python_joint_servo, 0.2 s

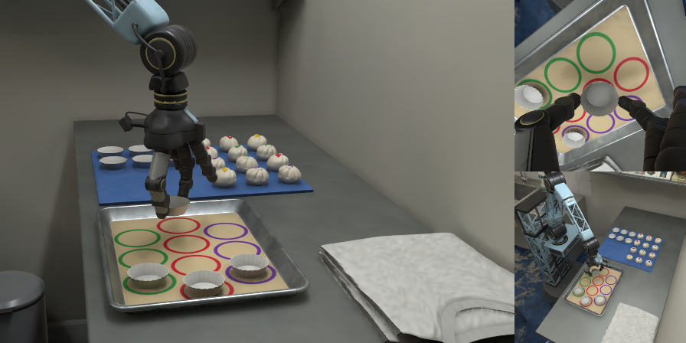R joints 16 14 -10 119 6 47 -85, 546 -213 93, 2 3 -100, 57 82 3, 62, tips 0 -45 176, 30 120 161, 0 41 178, -30 119 162. Torso joints 383. Base. Camera 367 -1397 523, 26 92 -30, 96 -27 3
arm.servo_j([0.271, 0.238, -0.179, 2.075, 0.102, 0.826, -1.484])
arm.gripper.move(0.062)
arm.move_thumb(0.000, -0.045, 0.176)
arm.move_index(0.030, 0.120, 0.161)
arm.move_middle(0.000, 0.041, 0.178)
arm.move_ring(-0.030, 0.119, 0.162)
torso.move(0.383)
base.move(0.000, 0.000, 0.000)

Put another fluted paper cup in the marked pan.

arm.servo_j([0.304, 0.301, -0.239, 1.993, 0.126, 0.846, -1.577])
arm.gripper.move(0.060)
arm.move_thumb(0.000, -0.045, 0.175)
arm.move_index(0.030, 0.119, 0.161)
arm.move_middle(0.000, 0.040, 0.178)
arm.move_ring(-0.030, 0.121, 0.160)
